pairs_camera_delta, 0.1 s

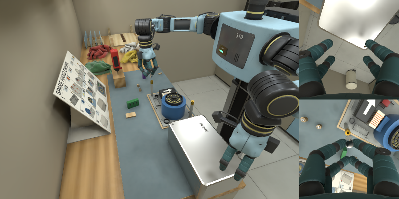R -7 -136 826, 8 83 55, 70 34 -62, 7, tips 19 -11 130, 19 12 131, -19 5 128, -19 -5 128. L 229 163 425, 3 79 62, 70 -46 55, 58, tips 18 37 131, 19 -37 131, -19 -37 131, -19 37 131. Base. Camera 1440, -3 -79 -62

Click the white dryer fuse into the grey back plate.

R: position x=+25 y=+21 z=+14 rotation rx=-1.2 ry=+12.2 rz=+7.2 grip=-7 thumb thumb_x=+0 thumb_y=+18 thumb_z=-9 index index_x=+0 index_y=-28 index_z=-17 middle middle_x=+0 middle_y=-20 middle_z=-12 ring ring_x=+0 ring_y=+20 ring_z=-13 | L: position x=+0 y=+0 z=+0 grip=+1 index index_x=+0 index_y=+1 index_z=+0 middle middle_x=+0 middle_y=+0 middle_z=+0 ring ring_x=+0 ring_y=+0 ring_z=+0 | base forward=+0 left=+0 turn_left=+0.0
